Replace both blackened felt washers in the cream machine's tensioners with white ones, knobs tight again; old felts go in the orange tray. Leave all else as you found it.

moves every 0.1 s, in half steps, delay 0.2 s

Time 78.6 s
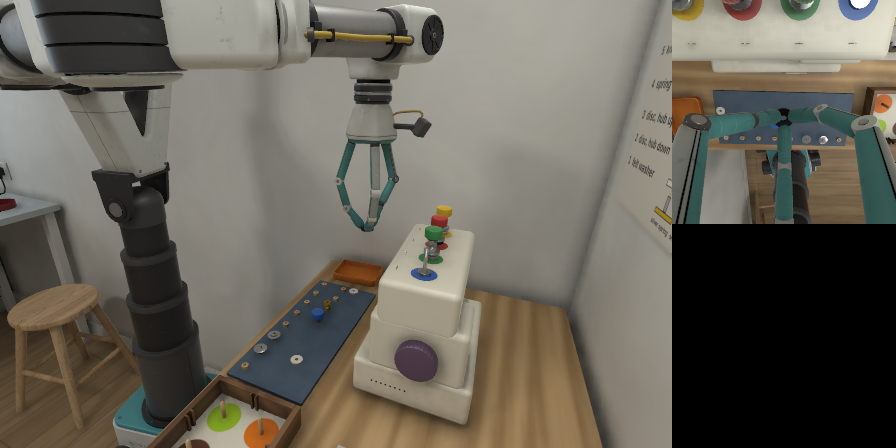C522 R513558398500600500419500441009t500490698i510506699m490506699e453489334

R496558617
R496558617
R496558617
R496558617
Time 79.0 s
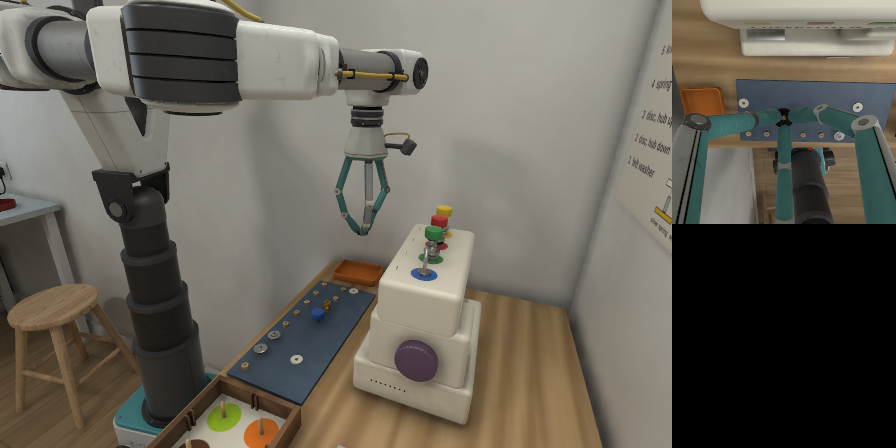C522 R512570422500600500419500441009t500490698i510506699m490506699e462494347

R496558617
R496558617
R496558617
R496558617
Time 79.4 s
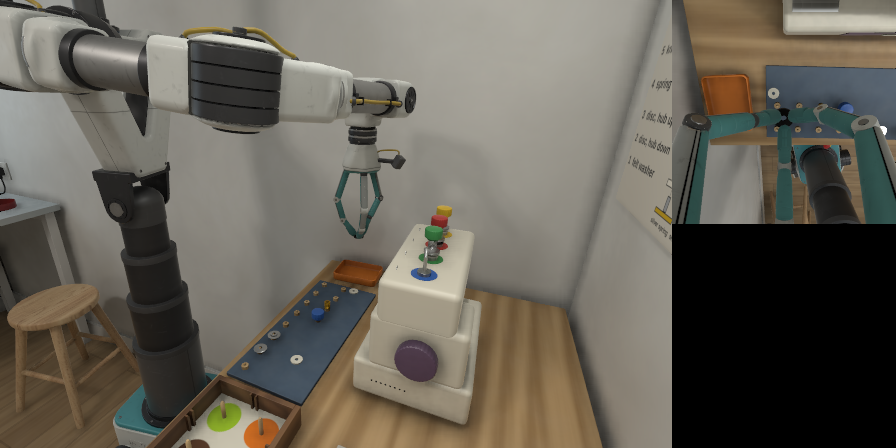C522 R512580440499600500419499441009t500490698i510506699m490506699e469501363

R495558615
R497564601
R496566582
R497558550
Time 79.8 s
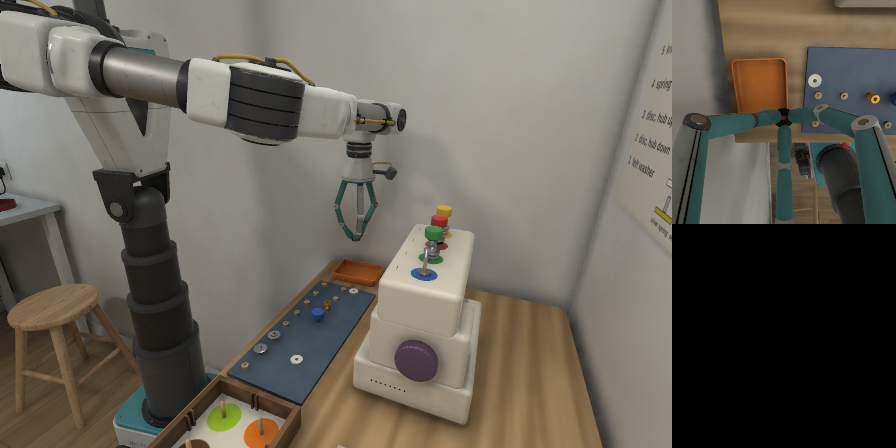C522 R511592463499600500419499441009t500490698i510506699m490506699e473507381

R498542524
R498522507
hold
hold
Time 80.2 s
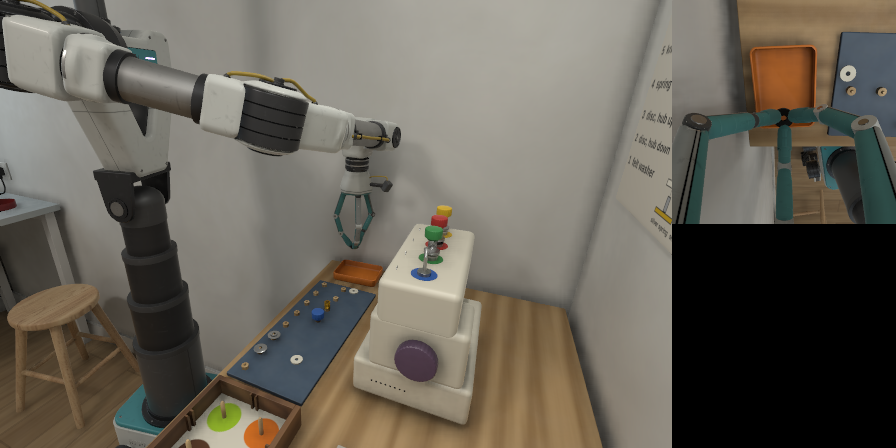C522 R511602471500600500419500441009t500490698i510506699m490506699e473513392

hold
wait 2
R496510501
R496524501
R496548501
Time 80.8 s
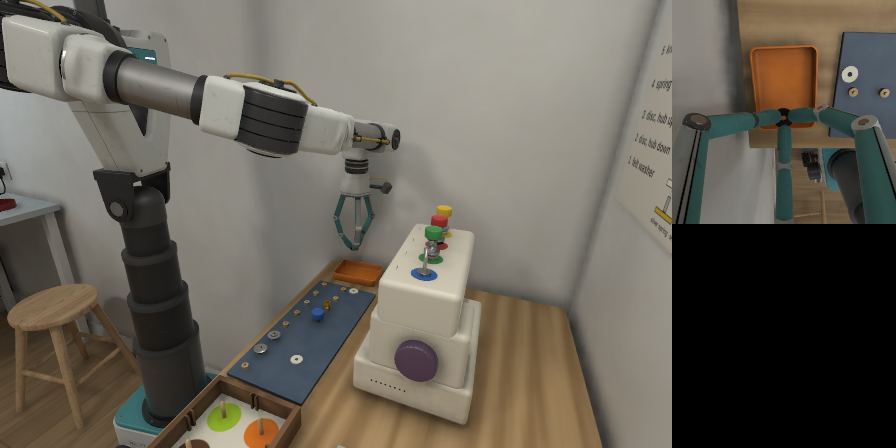C522 R511602471500600500419500441009t500490698i510506699m490506699e473513392

R496564501
R496570501
R496564501
R498550501
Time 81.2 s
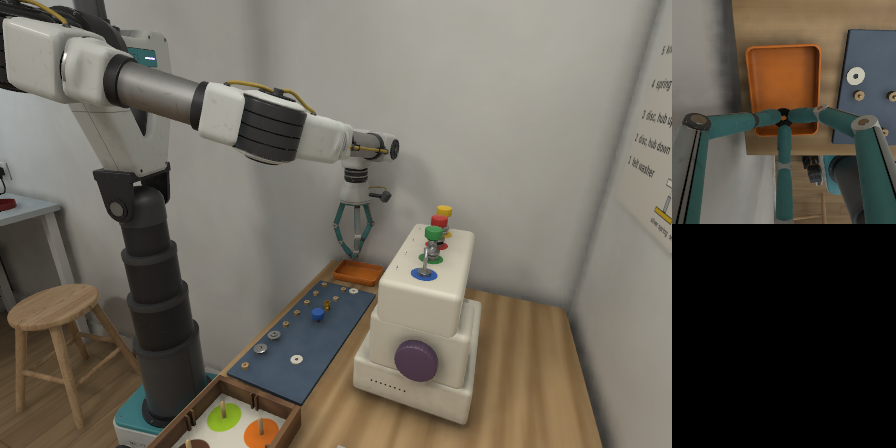C522 R511610471500600500419500441009t500490698i510506699m490506699e472517393

R496538501t500511496
R498522501t500507498i489493495m511493495
Rt500499500i498498498m502498498
Rt500494501i504502500m495502500
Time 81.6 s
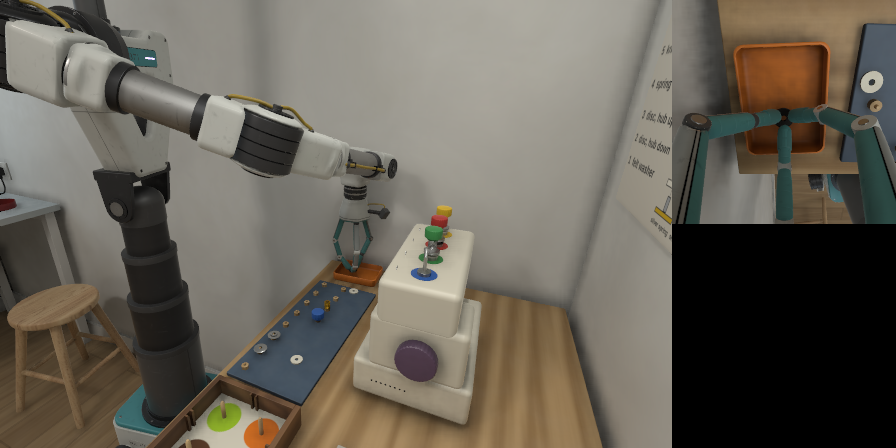C522 R511619471500600500419500441009t500490698i510506699m490506699e470522395

R499498503t500493501i506503501m494503501
hold
hold
hold
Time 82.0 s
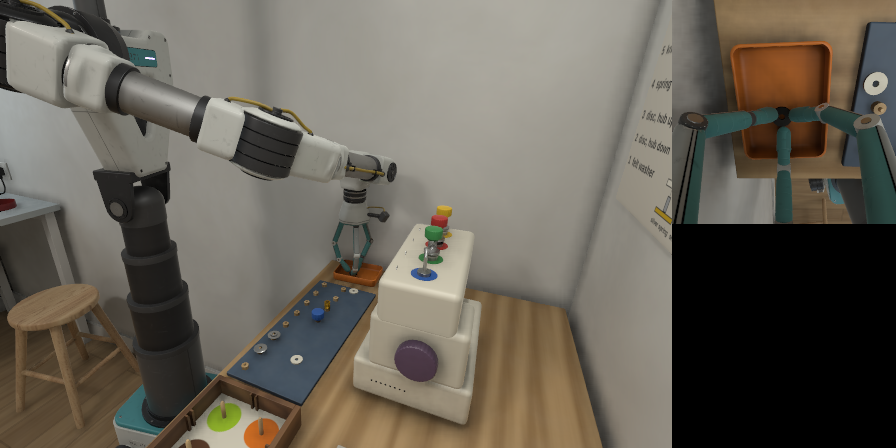C522 R510621471500600500419500441014t500486699i511506698m489506698e470523396

R499472503i499500500
R498446501
R495432493
R491438482i501501500
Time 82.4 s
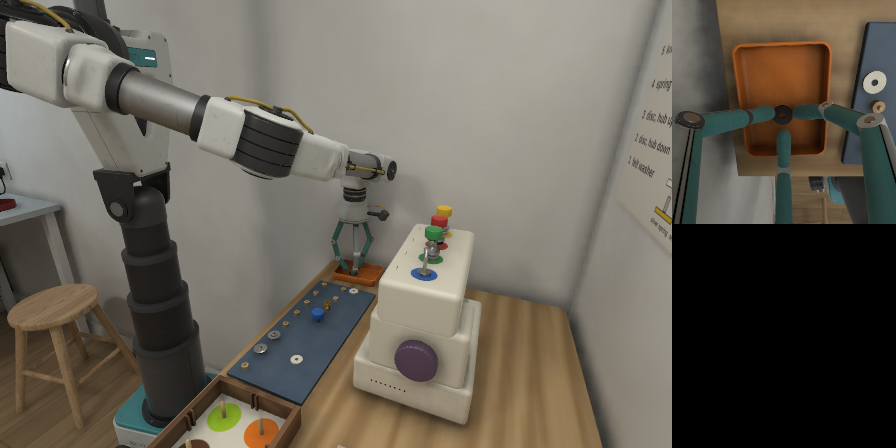C522 R510620471500600500419500441022t500482699i515509700m485509700e470523395

R480458452
R470478419
R460492391
R456498380
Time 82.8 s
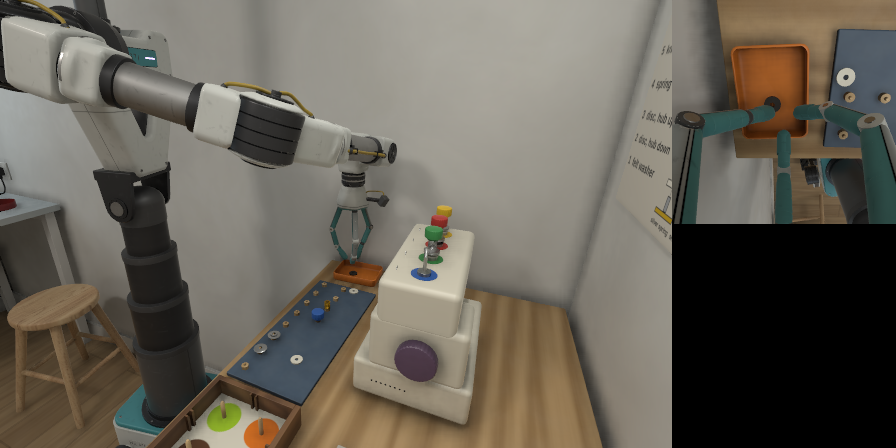C522 R509609466500600500419500441023t500482699i516509700m485509700e471517389

R454498374
R454498374
R454498374
R455498376
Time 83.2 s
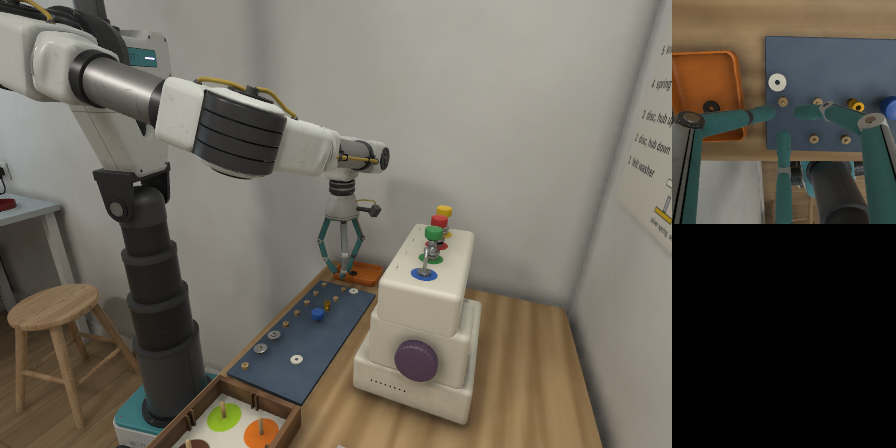C522 R501609444501600501419501441023t500482699i516510700m485509700e467515367

R453498377
R453498377e436476394
R455498376498500501500e429476398
R455498376e421478401
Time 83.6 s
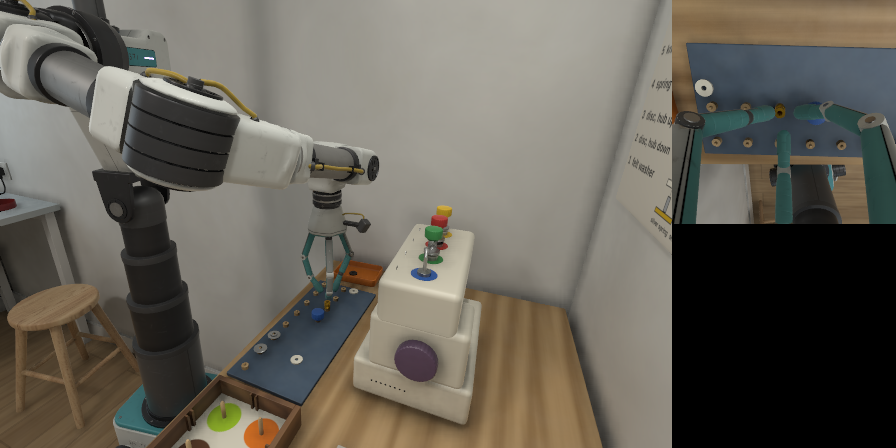C522 R494609424500600501419501441023t500482699i516510700m485509700e458513346

R455498376e415480408
R456500380
R462510397
R469520420
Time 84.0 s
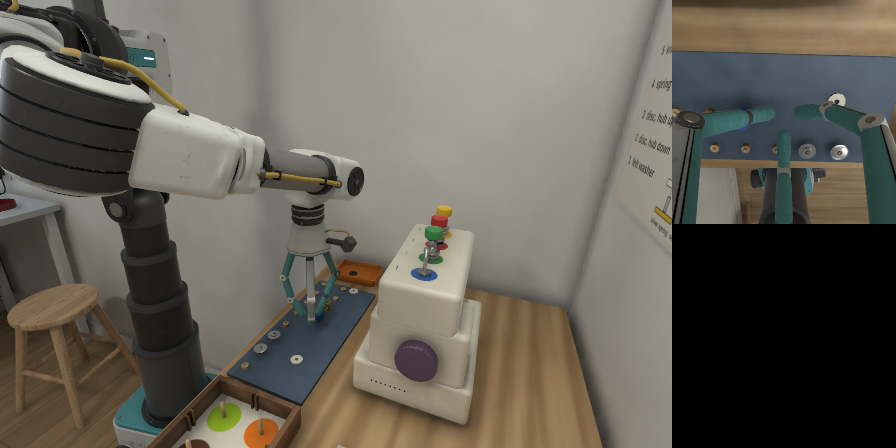C522 R486609402501600500419501441023t500482699i516510700m485509700e444509328

R481528454
R491526480
R497518497
hold
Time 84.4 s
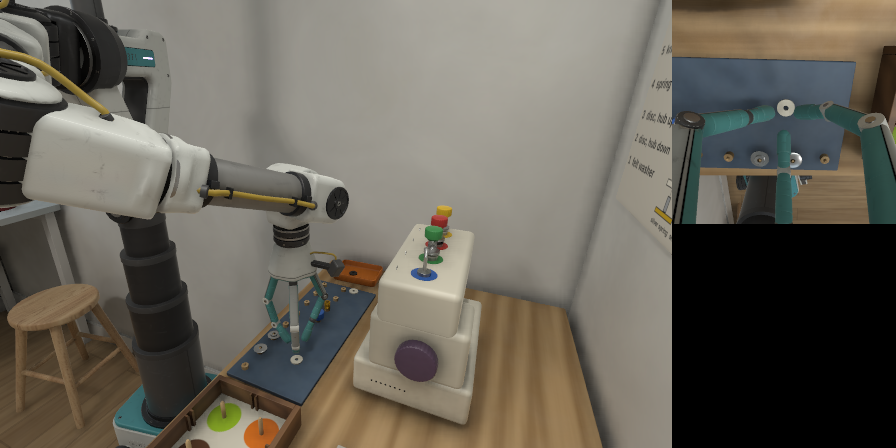C522 R480612385500600500419500441023t500482699i516510700m485509700e432508318

hold
hold
R499512503
R499526503
R499534503
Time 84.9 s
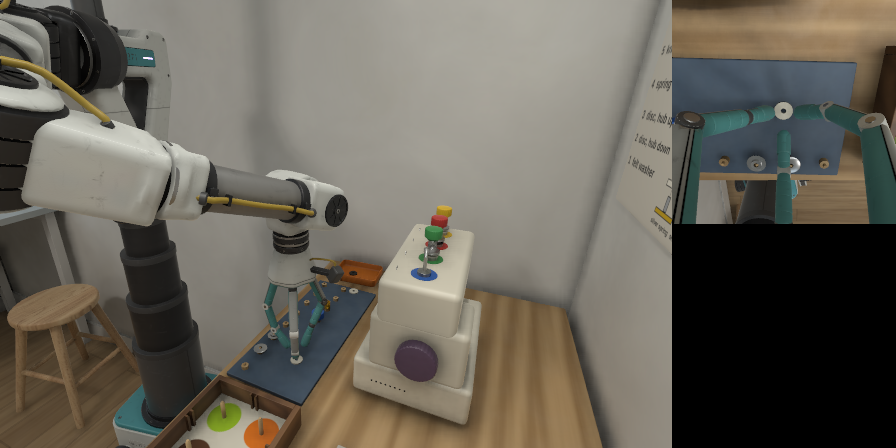C522 R480615385500600500419500441023t500482699i516510700m485509700e432509318

R499528503
R499516503
R499506503
hold
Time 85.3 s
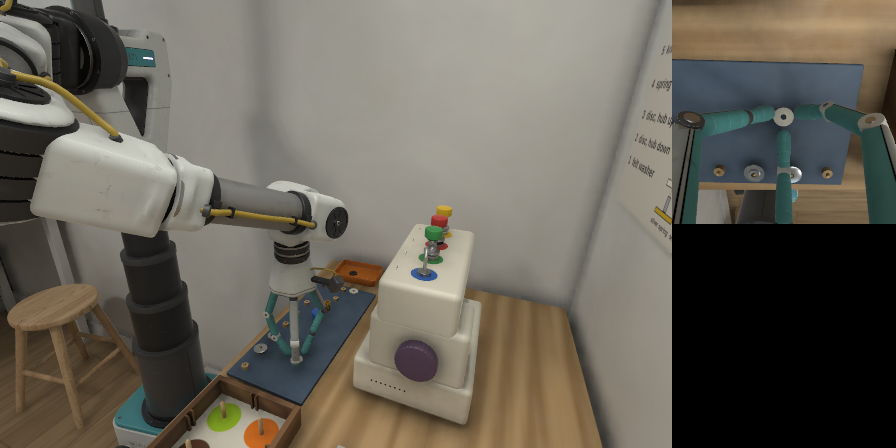C522 R480619385500600500419500441023t500482699i516510700m485509700e432511319

Rt500502500i498498500m503499500
Rt500504500i496497500m505497500
Rt500504500i496497500
Rt500504500i495497500m505497500
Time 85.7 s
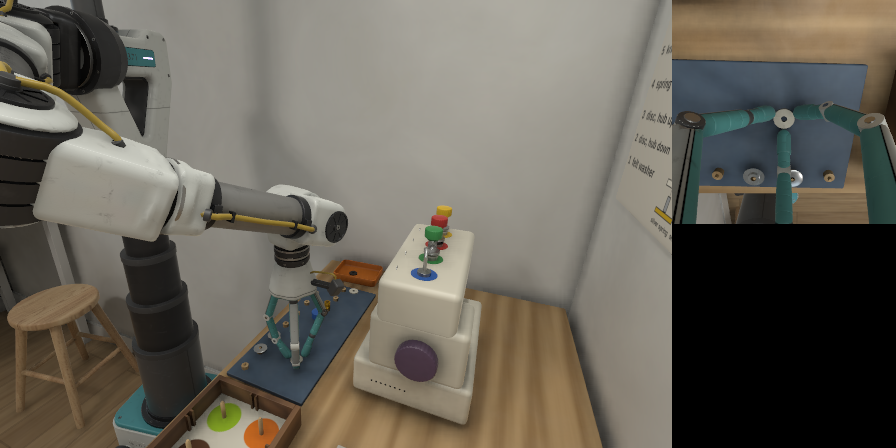C522 R480621385500600500419500441022t500483699i515509700m485509700e433512319

Rt500501500i499500499m502499499
Rt500504498i494497497m506496497
Rt500506498i491495496m509495496
Rt500506498m509495497
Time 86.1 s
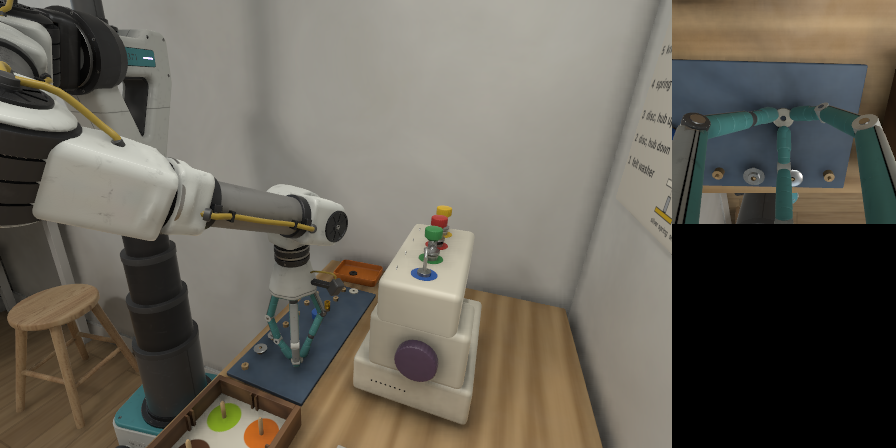C522 R480621385500600500419500441014t500486700i512507700m489507700e433512319

Rt500504499i494496498m506496498
hold
Ri493496498
hold
R499496503t500507498i491495497m509495497
R499472503t500511496i485491494m515492494
R501444502t500512495i484491493m516491493
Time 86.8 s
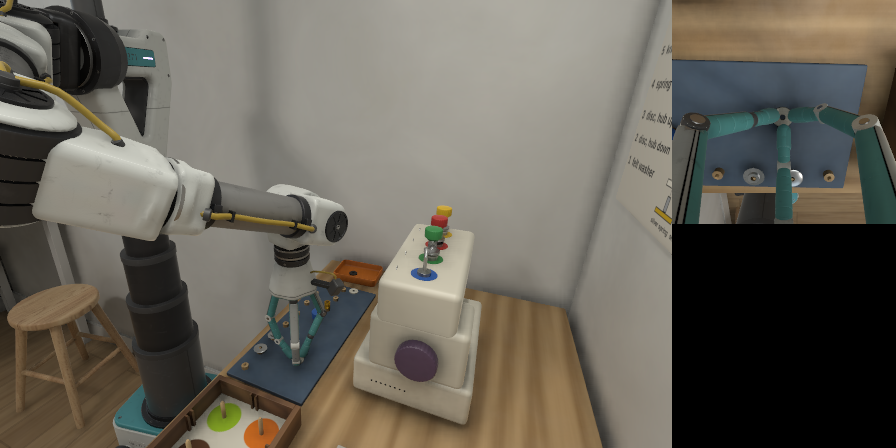C522 R480621385500600500419500441010t500488699i510506699m491505699e433512319

R504416501t500512496
R513404500e494452485
R530392495
R548384491i483491493
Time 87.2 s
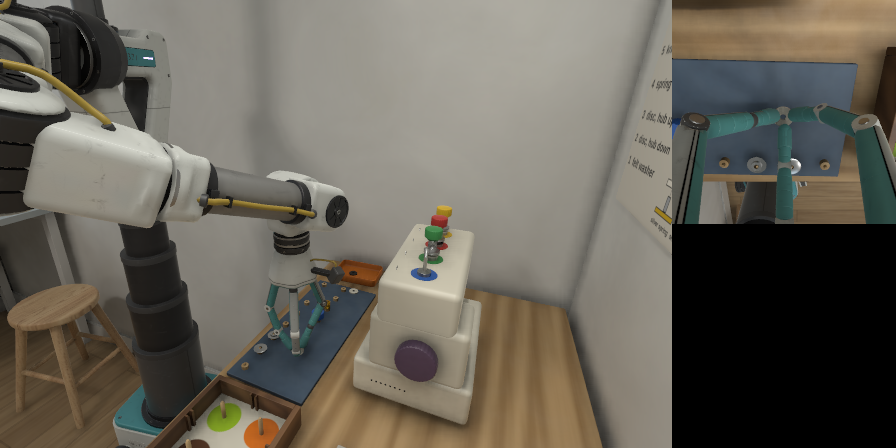C522 R481613385500600500419500441010t500488698i511506699m492506699e432509318

R559380491
R562378490
R562378490
R564378489
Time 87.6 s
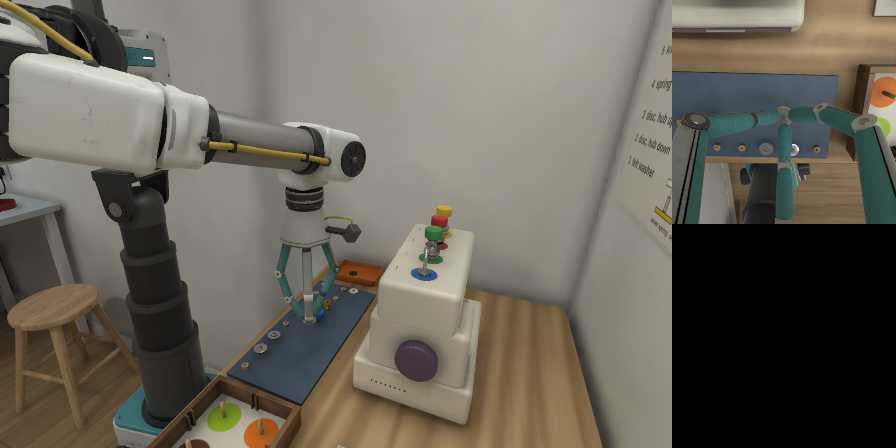C522 R488593383500600500419500441010t500488698i511506699m492506699e433499317

R562380490e522446513
R562380490
R565382487
R573386484
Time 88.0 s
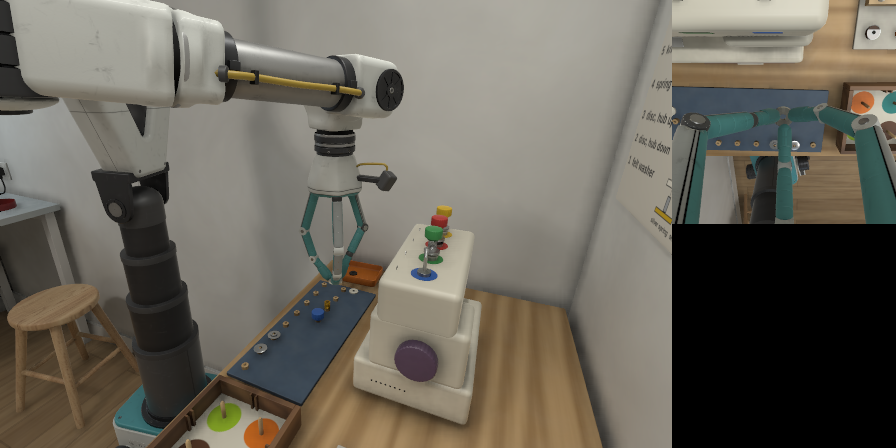C522 R500572381500600500419500441010t500488698i511506699m492506699e437491319

R585406475
R599428468
R603458460
R598484460
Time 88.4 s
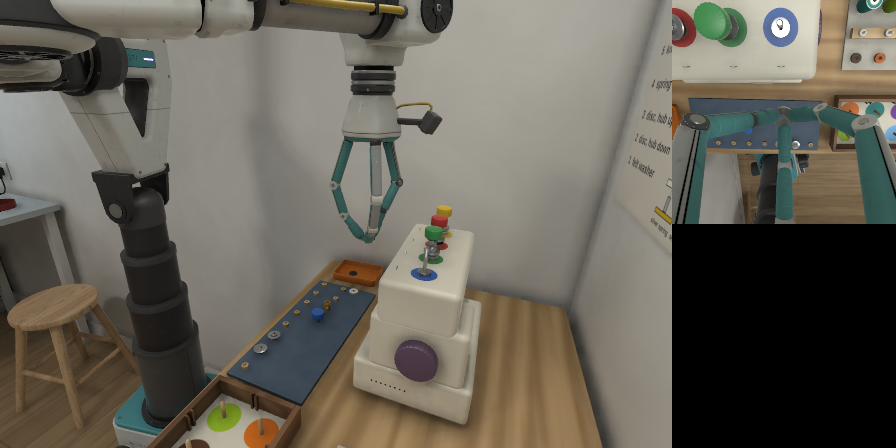C522 R511554378500600500419500441010t500488698i511506699m492506699e442482324

R572512469
R543528482
R517528494
R502518499
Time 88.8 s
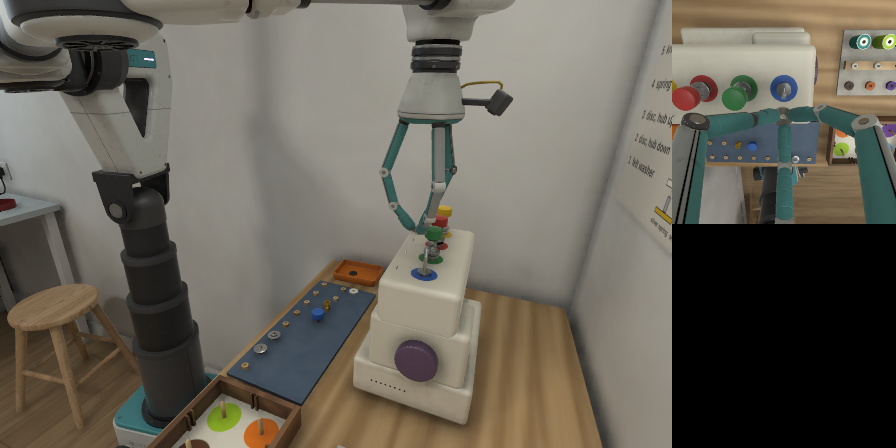C522 R529548371499600501419500441010t500488698i511506699m492506699e450481332

R497508503
R497502503
hold
hold
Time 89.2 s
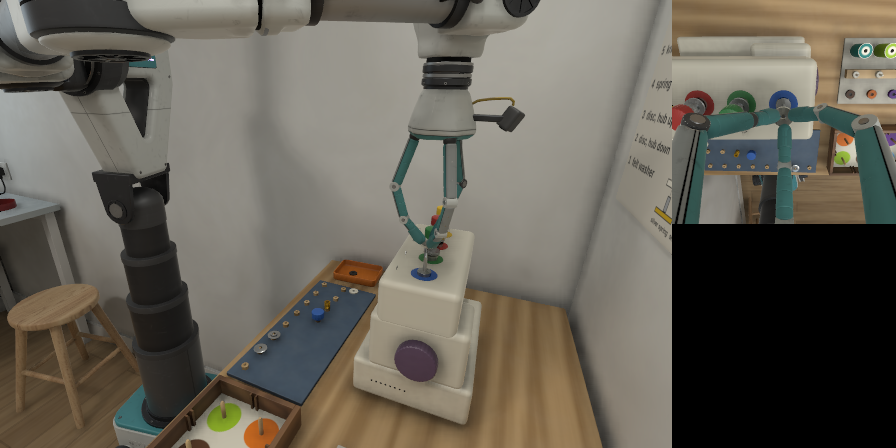C522 R532552369500600500419500441010t500488698i511506699m492506699e451483332

R497500503
R495502504
R495504504
R495508504
R496508501
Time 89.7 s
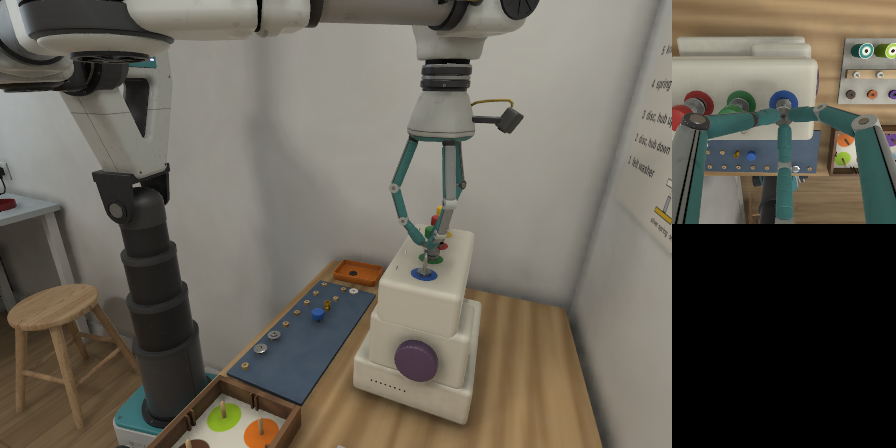C522 R532553369500600500419500441010t500488698i511506699m492506699e451483332

hold
hold
hold
R499504503
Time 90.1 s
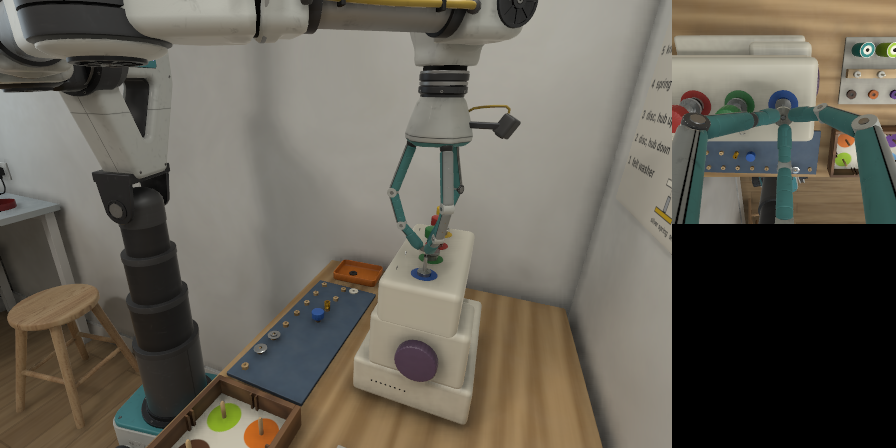C522 R532555369500600500419500441010t500488698i511506699m492506699e451484332

R499514503
R499526503
R499532503
R497534503
R497528503
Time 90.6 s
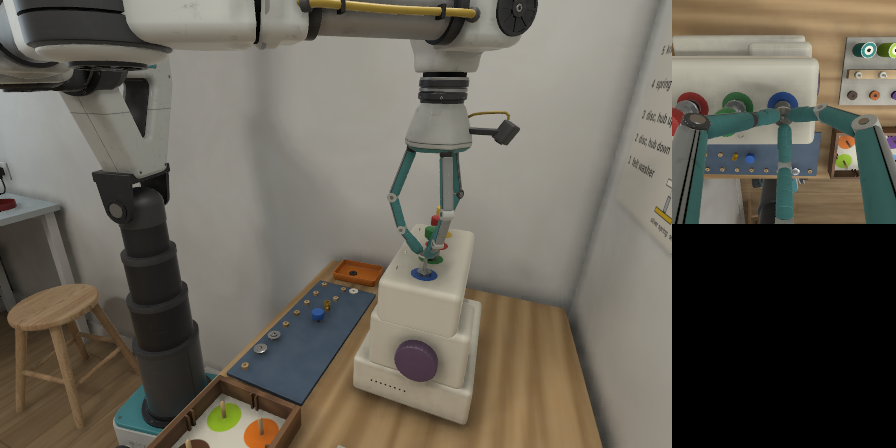C522 R532557369500600500419500441010t500488698i511506699m492506699e451485332

R497516503t500507497i488494495m510493495
R499506503t500499500i498499499m500499499
Rt500494501i505503500m493503500
R499498503t500493502i506504501m492504501
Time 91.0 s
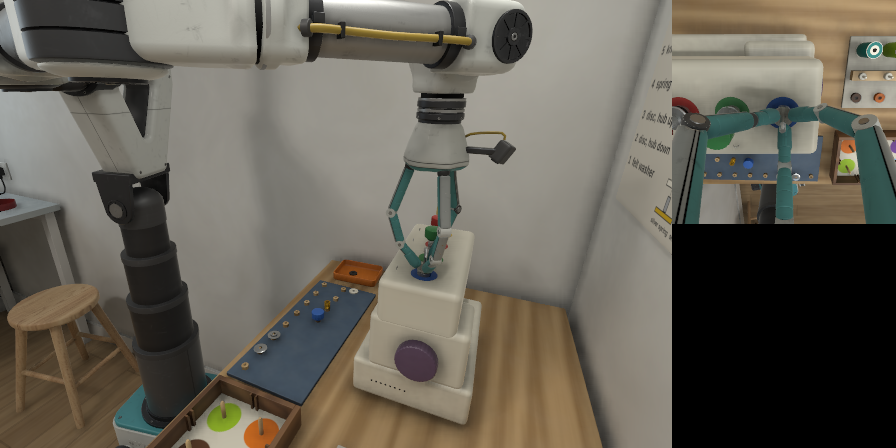C522 R532563369500600500419500441010t500488698i511506699m492506699e451487332

hold
Rt500498500
hold
hold
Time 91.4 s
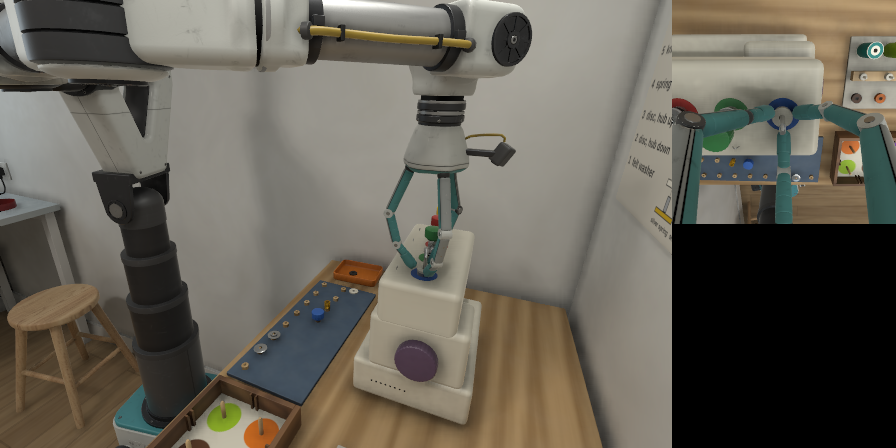C522 R532563369500600500419500441023t500481700i516509700m484509699e451488332

hold
R499480503
R499460503
R499440503
R495432504
R489434506
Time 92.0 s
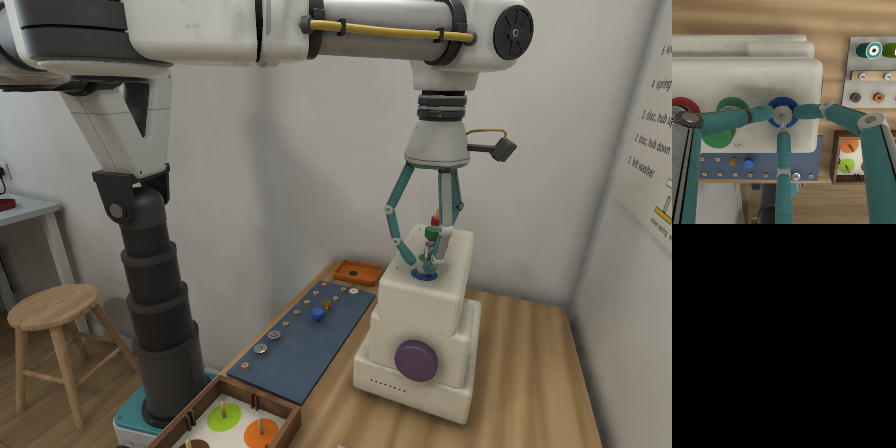C522 R532560369500600500419500441024t500481699i516509700m484509699e451486332

R481444511
R453462524500502500500e477480479
R425482534e464488464
R400506541500504500500
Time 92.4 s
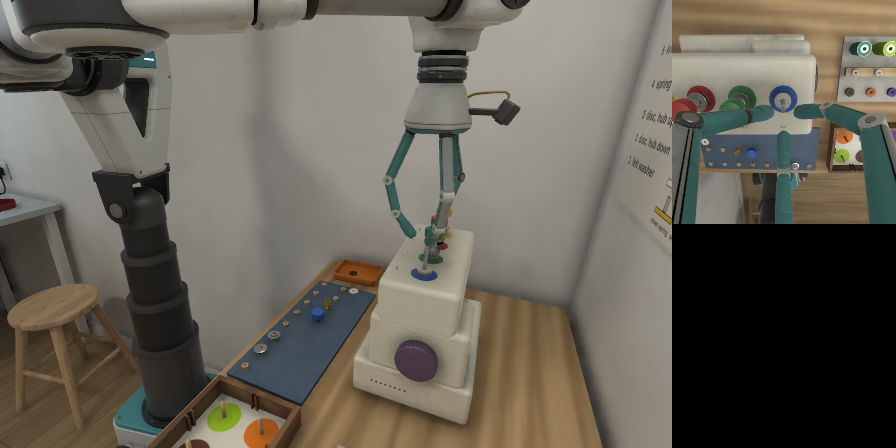C522 R531551370500600500419500441024t500481699i516509700m484509699e450482331

R390528542
R393552539501504502500
R402570534501504502500
R408584529501504502500
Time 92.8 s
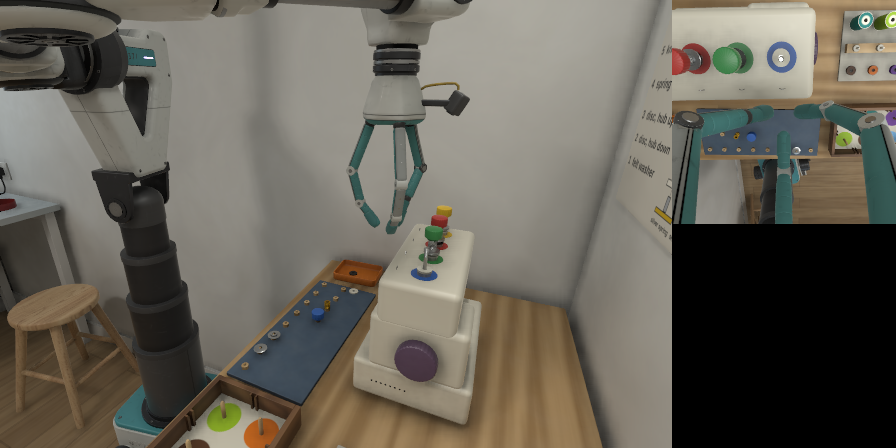C522 R516550376501600500418501442025t500481699i516509700m484509699e443481324

R412592526501504502500
R415592525501504502500
R415592523501504502500
R416594522500504500500e470536481
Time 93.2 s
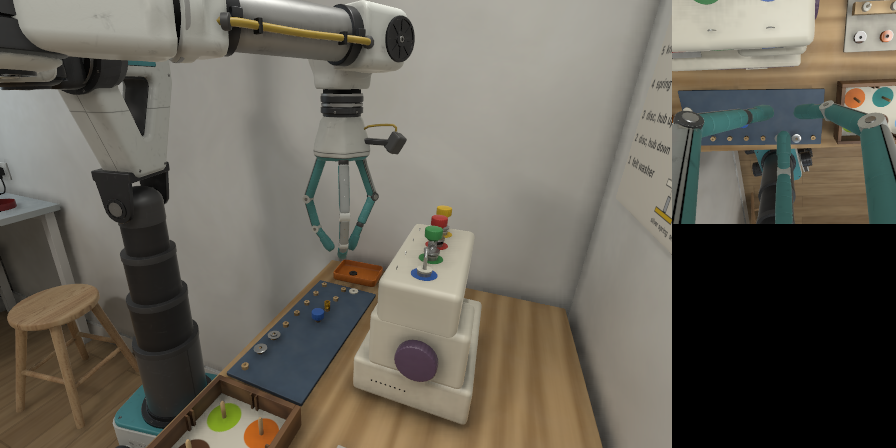C522 R499564381501600500417500444025t500481699i516509700m484509699e436487319

R415594523500504500500
R416594522
R416594522500504500500
R416594522
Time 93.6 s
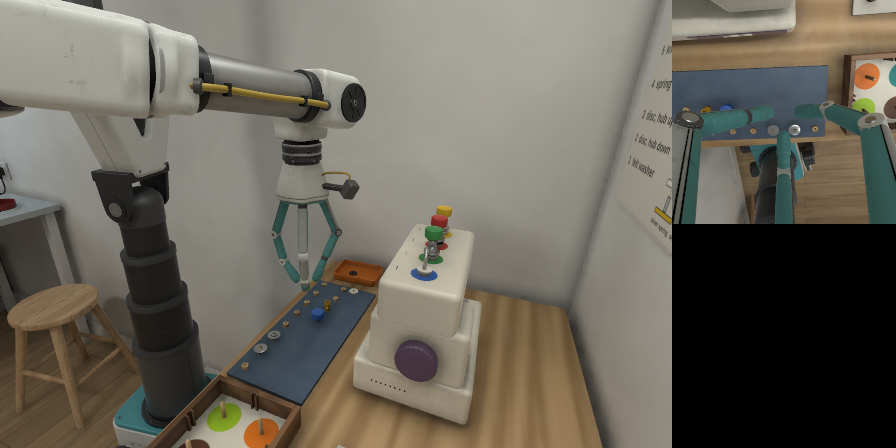C522 R484581385500600500416500446025t500481699i516509700m484509699e431494315

R417594524
R428592520
R444588516e490538502
R467568510
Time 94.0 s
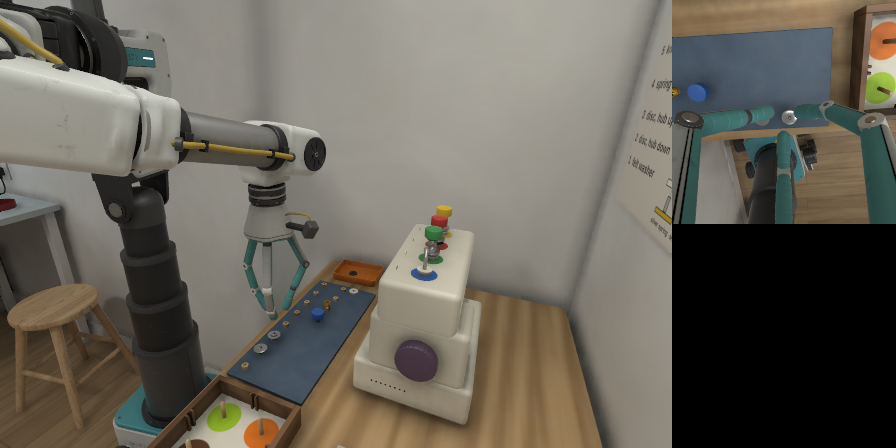C522 R469598388501600500415500448025t500481699i516509700m484509699e428502314

R483546506
R495522504
hold
R499500503
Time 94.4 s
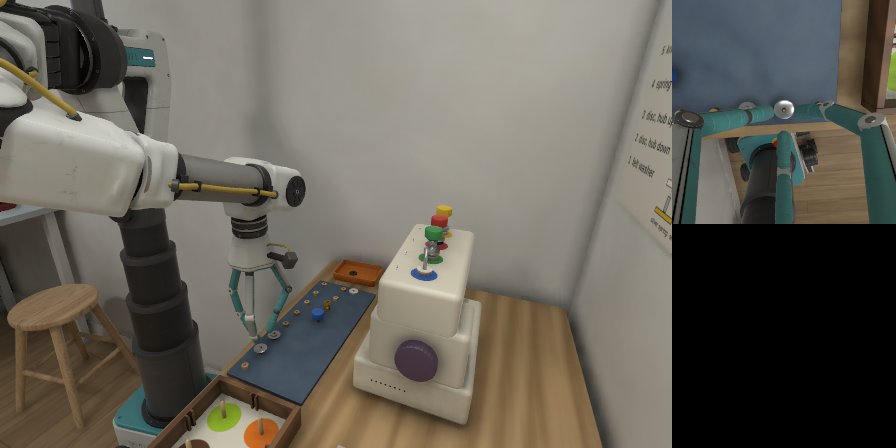C522 R462611390500600500415500448025t500481699i516509700m484509699e427508315

hold
hold
R501510502
R501522502
R501530502
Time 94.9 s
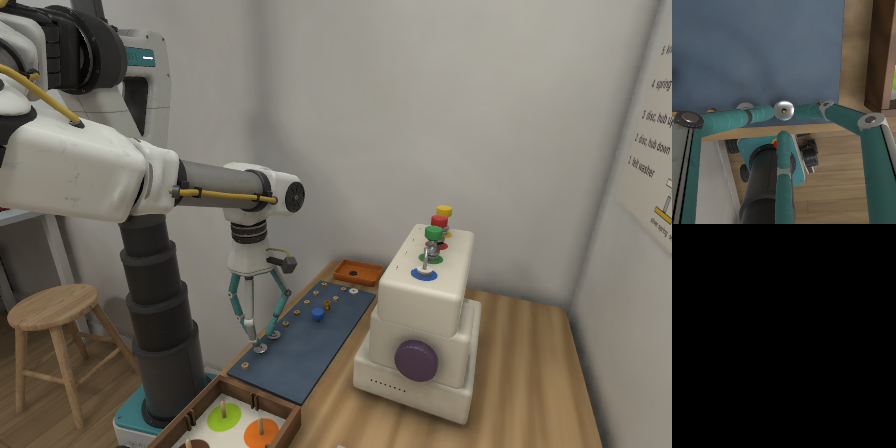C522 R462613390500600500415500448025t500481699i516509700m484509699e427509315

R499528503
R498518501
hold
hold
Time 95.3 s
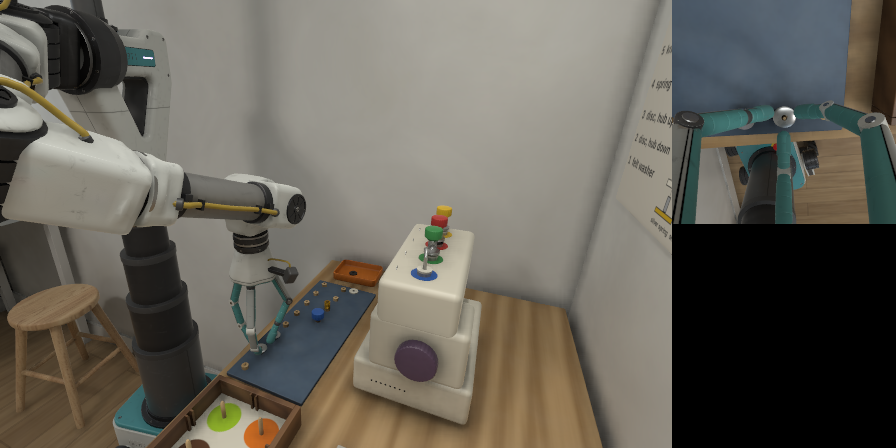C522 R462618390500600500415500448025t500481699i516509700m484509699e428511316

Rt500502500i497498500m502499500
R499498503t500508500i495497500m504498500
Rt500506500m504498500
Rt500501500i499500500m501500500
Rt500502499i494497498m505497498
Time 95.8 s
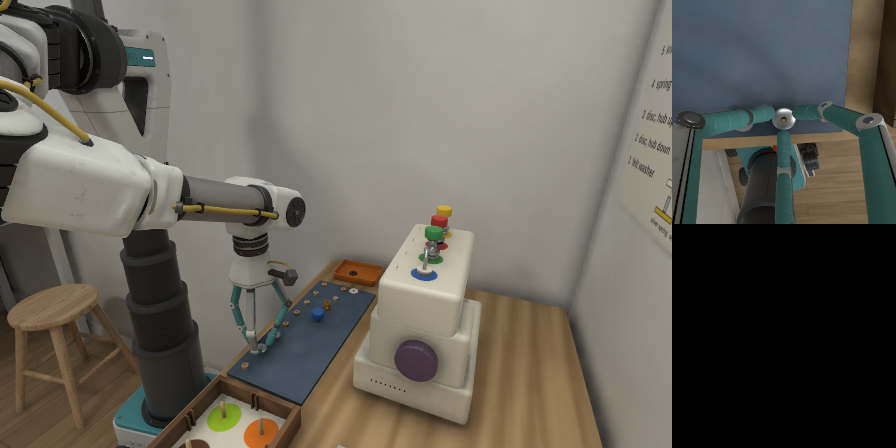C522 R462619390500600500415500448020t500484699i514508700m485508700e428512316

Rt500505498i491494496m509495497
Rt500507498i490494496m509495497
Rt500506498i490495497m509495497
hold
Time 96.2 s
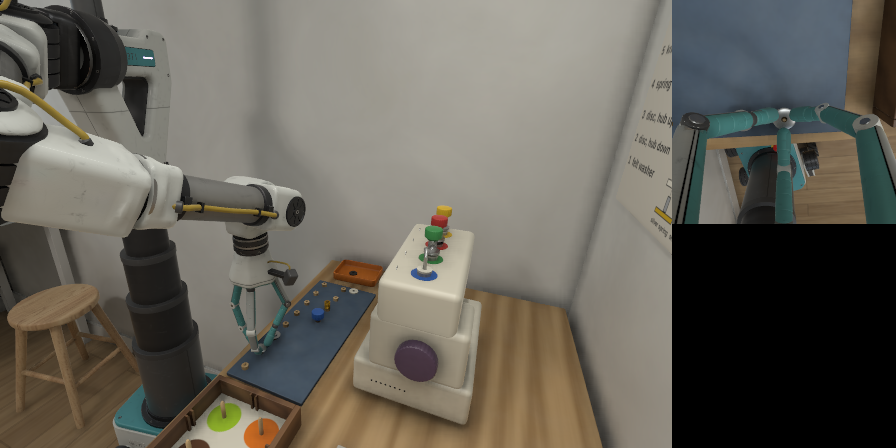C522 R462618390500600500415500448013t500488699i511506699m488507699e428511316

hold
R499472503t500509497i486492495m514492495
R501444502t500510496i485491493m515492494
R506420500t500511496i483491493m516491494
